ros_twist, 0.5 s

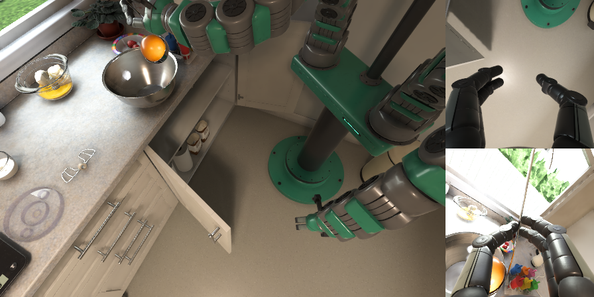R 772 -239 1107, 47 -88 -2, -63 -36 69, 0, tips 0 -9 146, 12 8 146, -12 3 146. L 478 374 564, -10 -13 -99, -91 42 4, 55, tips 0 36 145, 12 -36 147, -12 -35 146. Camera 804 401 1395, -19 -46 -87, -90 43 -4

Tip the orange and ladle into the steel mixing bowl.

right_twist: {linear: {x: 0.083, y: -0.056, z: -0.027}, angular: {x: 0.00, y: 0.01, z: -0.03}}
right_gripper: {position: 0.000}
right_thumb: {thumb_x: 0.000, thumb_y: 0.000, thumb_z: 0.000}
right_index: {index_x: 0.000, index_y: 0.000, index_z: 0.000}
right_middle: {middle_x: 0.000, middle_y: 0.000, middle_z: 0.000}
left_twist: {linear: {x: 0.000, y: 0.000, z: 0.000}, angular: {x: 0.00, y: 0.00, z: 0.00}}
left_gripper: {position: 0.055}
left_thumb: {thumb_x: 0.000, thumb_y: 0.000, thumb_z: 0.000}
left_index: {index_x: 0.000, index_y: 0.000, index_z: 0.000}
left_middle: {middle_x: 0.000, middle_y: 0.000, middle_z: 0.000}
